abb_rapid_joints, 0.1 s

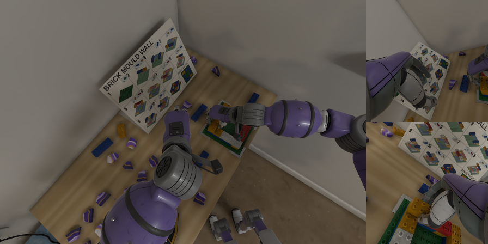R joints 116 20 -98 84 70 -48 33, 592 52 63, -1 1 -100, 77 64 0, 25, tips 16 23 124, 25 63 126, 7 64 124, -10 43 56. L joints 128 66 -77 120 67 -70 48, 540 210 279, 25 -4 -97, -95 17 -26, 47, tips 15 -16 124, 24 -77 125, 6 -78 125, -10 -40 66. Torso joints 408. Base. Camera 372 239 769, 35 -7 -94, -26 -97 -2
T_ROB_R: MoveAbsJ [115.7,19.7,-97.9,83.7,69.8,-48.3,33.2], vmax, fine, tool0;
T_ROB_R: g_MoveTo 25.2;
T_ROB_R: Set_thumb [16.4,23.0,124.5];
T_ROB_R: Set_index [25.4,62.7,125.8];
T_ROB_R: Set_middle [6.7,63.6,124.3];
T_ROB_R: Set_ring [-10.0,43.0,55.8];
T_ROB_L: MoveAbsJ [127.8,65.7,-77.4,120.0,67.1,-70.0,48.1], vmax, fine, tool0;
T_ROB_L: g_MoveTo 46.9;
T_ROB_L: Set_thumb [14.7,-15.8,124.4];
T_ROB_L: Set_index [23.6,-77.4,125.2];
T_ROB_L: Set_middle [5.9,-77.9,125.4];
T_ROB_L: Set_ring [-10.1,-40.4,65.7];
Set_torso [407.5];
Set_base [0.0,0.0,0.0];

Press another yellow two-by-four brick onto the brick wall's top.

T_ROB_R: MoveAbsJ [115.7,19.7,-97.9,83.7,69.7,-48.3,33.3], vmax, fine, tool0;
T_ROB_R: g_MoveTo 11.2;
T_ROB_R: Set_thumb [16.4,33.9,122.5];
T_ROB_R: Set_index [24.4,57.7,124.8];
T_ROB_R: Set_middle [6.6,59.5,123.3];
T_ROB_R: Set_ring [-10.0,42.2,56.4];
T_ROB_L: Set_thumb [14.8,-15.8,124.4];
T_ROB_L: Set_index [23.5,-78.2,125.2];
T_ROB_L: Set_ring [-9.9,-40.2,65.6];
Set_base [0.1,0.1,0.0];
